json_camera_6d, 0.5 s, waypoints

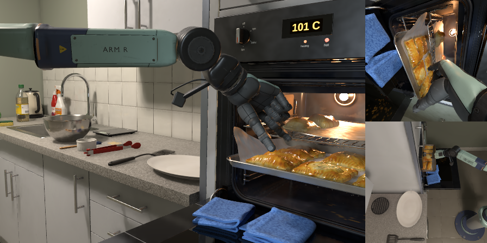R 184 36 635, 54 81 -23, 52 -10 85, 72, tips 15 -12 123, 16 105 124, 6 44 74, -10 40 66, -22 39 60. Camera 307, 1 -99 -13
{"arm": {"position": [0.184, 0.036, 0.635], "rotation": [-0.661, 0.578, 0.479, 0.523, -0.103, 0.846], "gripper": 0.072, "thumb": [0.015, -0.012, 0.123], "index": [0.016, 0.105, 0.124], "middle": [0.006, 0.044, 0.074], "ring": [-0.010, 0.040, 0.066], "little": [-0.022, 0.039, 0.060]}}

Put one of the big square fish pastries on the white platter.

{"arm": {"position": [0.200, 0.038, 0.627], "rotation": [-0.651, 0.594, 0.472, 0.519, -0.104, 0.848], "gripper": 0.072, "thumb": [0.015, -0.012, 0.123], "index": [0.016, 0.106, 0.124], "middle": [0.006, 0.043, 0.075], "ring": [-0.010, 0.040, 0.066], "little": [-0.022, 0.039, 0.060]}}
